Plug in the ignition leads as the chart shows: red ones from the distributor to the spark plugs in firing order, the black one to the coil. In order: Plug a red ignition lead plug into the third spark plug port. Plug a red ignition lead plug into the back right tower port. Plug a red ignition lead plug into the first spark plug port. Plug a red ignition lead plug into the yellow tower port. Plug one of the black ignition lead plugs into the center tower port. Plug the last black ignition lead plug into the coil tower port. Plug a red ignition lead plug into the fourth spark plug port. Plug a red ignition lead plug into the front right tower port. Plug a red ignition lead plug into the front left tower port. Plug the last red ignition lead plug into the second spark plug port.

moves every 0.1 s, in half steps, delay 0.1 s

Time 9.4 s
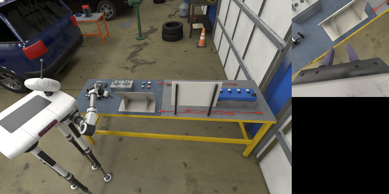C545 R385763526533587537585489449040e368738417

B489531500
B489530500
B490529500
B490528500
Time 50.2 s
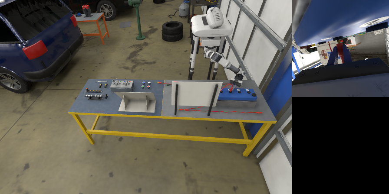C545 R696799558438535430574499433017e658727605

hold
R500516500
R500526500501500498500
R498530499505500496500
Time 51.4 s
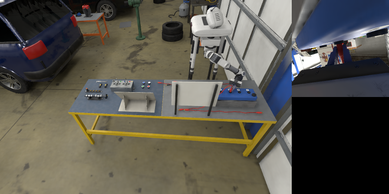C545 R696802558439539431575499433017e656730604

R500498500500500500500
R500496500
hold
hold
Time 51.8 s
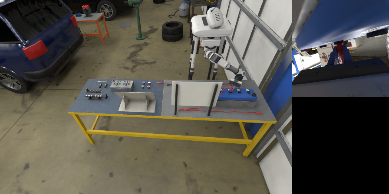C545 R696802558439540431575499433017e656729605

R500496500499500502514
hold
hold
hold
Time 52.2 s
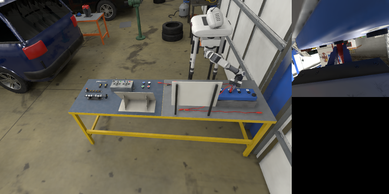C545 R696801557439539431575499433023e656729605

R499500502500500500500
hold
R504498505
R513494513
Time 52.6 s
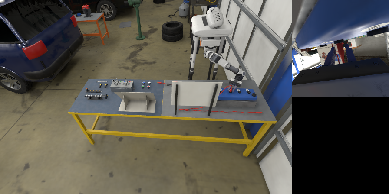C545 R696801558439539431575499433031e656728605

R521488529500500500512
R528484549501502498500
R529486568502502497500
R523492584504504495500
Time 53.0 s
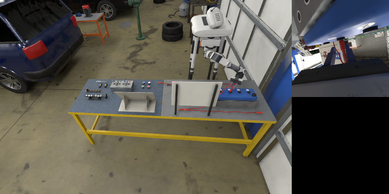C545 R702798568439541432574498433031e660727605

R505498585505506494500
R478500571505506494500
R446500550506506492500
R418498525506506492500
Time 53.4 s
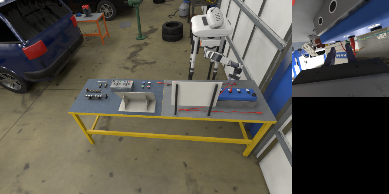C545 R697798584439546436572497430043e655726606

R401498507506506492500
R394498499506506492500
R393498491506506492500e386486559
R394496484506506492500e380506564
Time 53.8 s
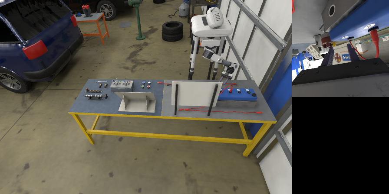C545 R675797583440553440568496427043e632720617

R393498481506506492500e383522569
R395498482505506494500e391524575
R394498486505506494500e395532583
R393498491505506494500e403532592
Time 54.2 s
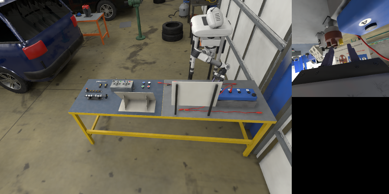C545 R652797579440559446565496424043e607726633

R394498499505504494500e417524600
R394496509505504494500e422536607
R395496518505504494500e434532611
R396498523505506494500e454512611
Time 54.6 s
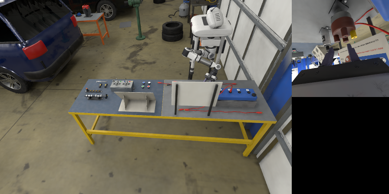C545 R629796580442564450562496422043e590732657

R396498526505506494500e466508613
R396498526506506492500e465536610
R397498522506504492500e473544600
R395498515505504494500e487526586
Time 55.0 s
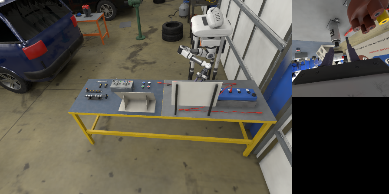C545 R606795585443569455559496419043e583738680

R396498510505506494500e495508572
R395496508506506492500e500508553
R396496503506506492500
R401500497505506494500
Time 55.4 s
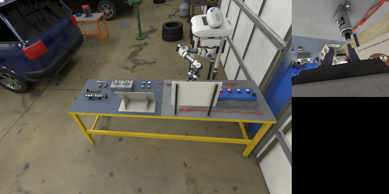C545 R583794586446574461555497417043e582740693

R416504481505504494500
R435506457506504492500
R456512433506506492500
R475516412505506494500
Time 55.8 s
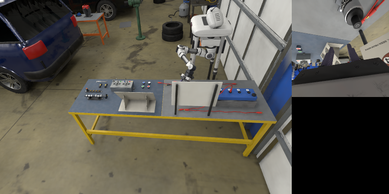C545 R568796577449579466552497414043e581742686

R487518399505504494500
R490520396505504494500
R490522399505506494500e519528391
R492524403505506494500e526532391
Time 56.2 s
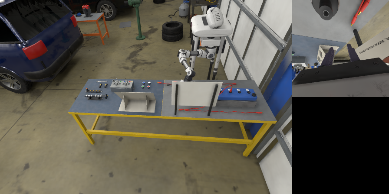C545 R565800555452583472548498412043e584747662

R495538418505504494500
R497558442505504494500
R499574466505506494500
R501584486504504495500
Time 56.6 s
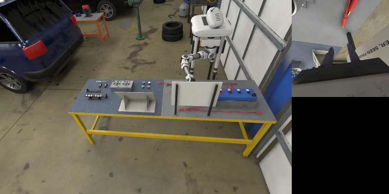C545 R563812542455587477545500410043e589755646

R502576497502502497500
R503558500502502497500
R503538500
R502522501
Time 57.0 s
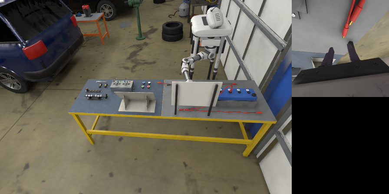C545 R564825541457588480543500410043e590761643

R502508501
hold
hold
hold
R501508496498502503500
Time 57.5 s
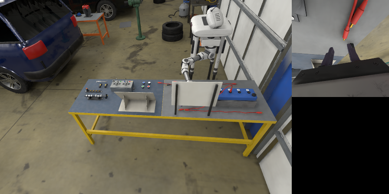C545 R564826541457588480543500410043e590762643

R505518491498504506500
R508532486497508510500
R509540482495510514500
R509544482496508512500
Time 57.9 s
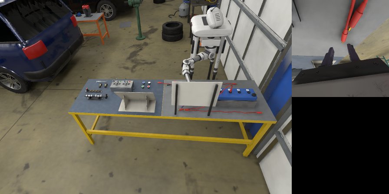C545 R565832538450584479538500408043e593765639

R508540483497506508500
R505534486
R502524491499500502500
R502514494499500502500
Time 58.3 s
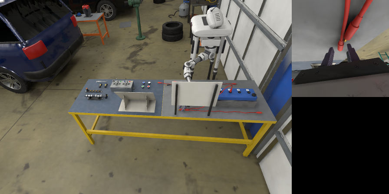C545 R566840535447582480536500407043e595769635

R502508497
hold
R500502500500500500460
R500502500500500500460
R500502500500500500460
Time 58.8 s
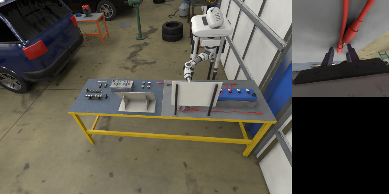C545 R567841535446582479536500407043e596769635

hold
R499502502500500500470
hold
hold
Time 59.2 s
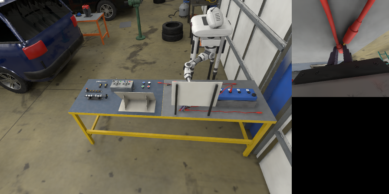C545 R567841535446582479536499407016e596769635

hold
hold
hold
hold
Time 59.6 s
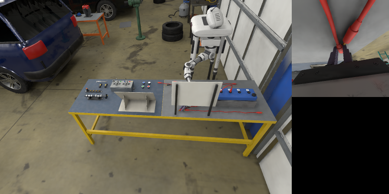C545 R567841535446582479536499407016e596769635

hold
hold
hold
hold
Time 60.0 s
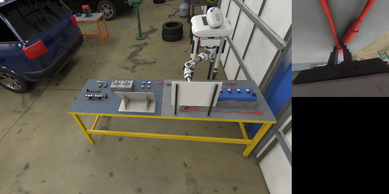C545 R567841535446582479536499407016e596769635

hold
R496492505
R495478509500502497500
R496458512495506494500
R498444516493512489500e483480525
R497436518488518483500
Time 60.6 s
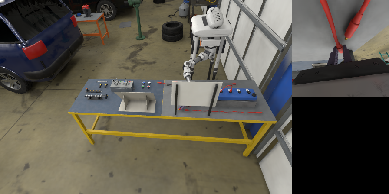C545 R566834537448583479533496406016e593766639

R499436512483522479500
R499434507483526479500
R503434502483526479500
R504434498482524478500
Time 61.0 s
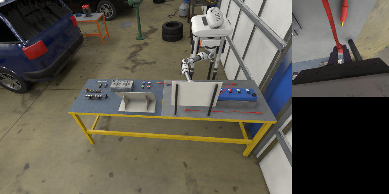C545 R566820540457588477514482403016e590761644

R502434497483524477500
R502432497483526477500
R506436499482526478500
R514444508482524478500
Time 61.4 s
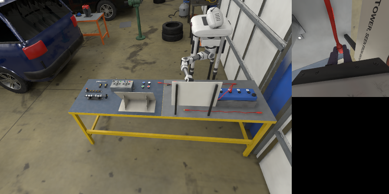C545 R566805539468591472491468406016e589757647

R521454519482524478500
R528466532482526478500
R537476544482526478500e475514562
R542482547483524477500
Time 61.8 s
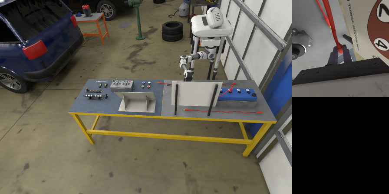C545 R572796545477591465467459415016e584757657

R543484549483524477500
R543484549483526477500
R543484549482526478500
R543482549482524478500
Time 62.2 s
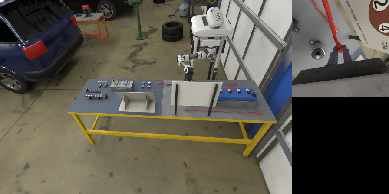C545 R581792556486589456445456429016e580761672

R542482550483524477500
R542484550483524477500
R542482547482524478500
R543482546482524478500
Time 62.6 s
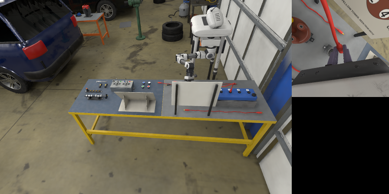C545 R590788567491584446426459447016e579766686

R544484541483524477500e503536548
R548490527483526477500e504538534
R553494510482526478500e505534514
R561500494483524479500e504532495
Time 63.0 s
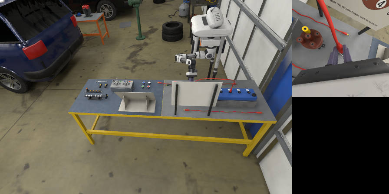C545 R600785575494577437411467469016e580774693

R565504482482524478500
R566506477482526478500
R562506475482526478500
R550508468482524478500
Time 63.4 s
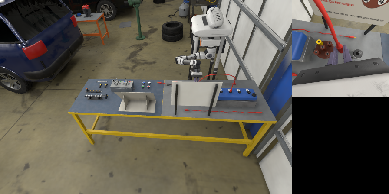C545 R614785571494569428402480490016e581781688

R535510461482524478500
R520512458485522481500
R506512459487518485500
R499514472492512491500
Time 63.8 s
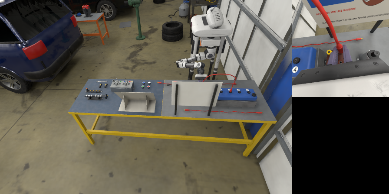C545 R621788563491561421400496508016e583789680

R497514485495506496500
R499510494
R500506500498500499500
hold
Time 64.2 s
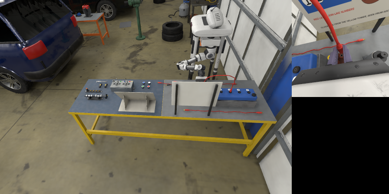C545 R621790560490559420401500512017e584792679

hold
hold
hold
hold
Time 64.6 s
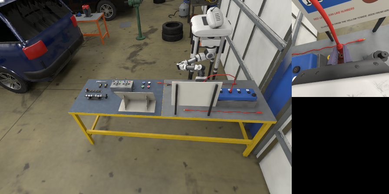C545 R621790560490559420401500512017e584792679

hold
hold
hold
R504502501
R509506502
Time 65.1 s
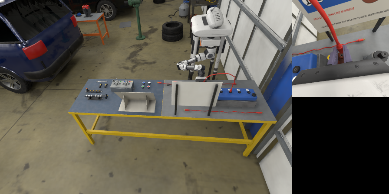C545 R621790560490559420401500512017e584792679

R509516502
R504524501
R502526501
R500524500
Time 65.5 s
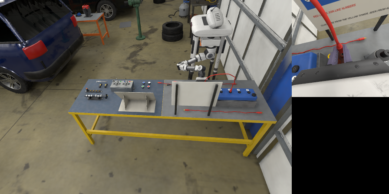C545 R622794560490559420401500512017e585795680

R500522500
R500516500
R500512500
hold
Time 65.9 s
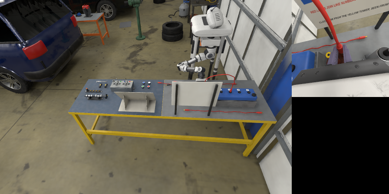C545 R622797561490558419401500512017e586798681

hold
hold
R500516500
R500526500503500500500
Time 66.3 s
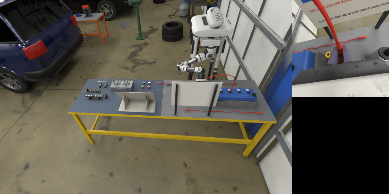C545 R622798561490558419401500512017e586799682

R498530499507500498500
R498532499512500497500
R498526499514502498500
R500526497517502498500
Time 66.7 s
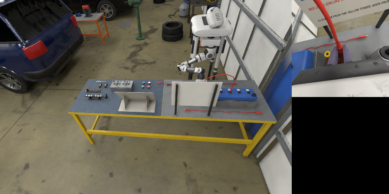C545 R622800561491559420401500512017e587799681

R498526496517500498500
hold
hold
R498510499504500501500
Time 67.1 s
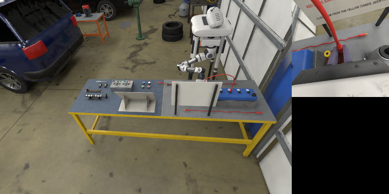C545 R622800561491562422401500512017e586797680

R500498500502500501500
R500494500
hold
hold
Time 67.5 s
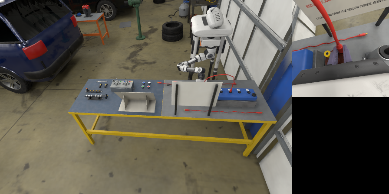C545 R622800561491563423401500512017e586796679

hold
hold
R499494502
hold
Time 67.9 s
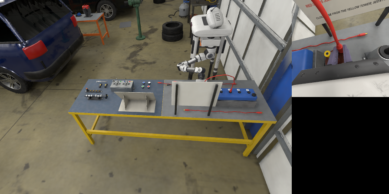C545 R622800561491563423401500512017e586796679

hold
hold
hold
R499494502497502500513
hold
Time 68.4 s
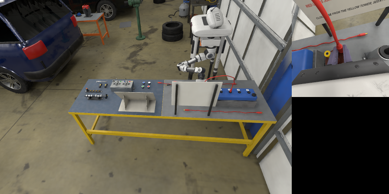C545 R622800561491563423401500512017e586796679

hold
hold
R502502501
R501498506
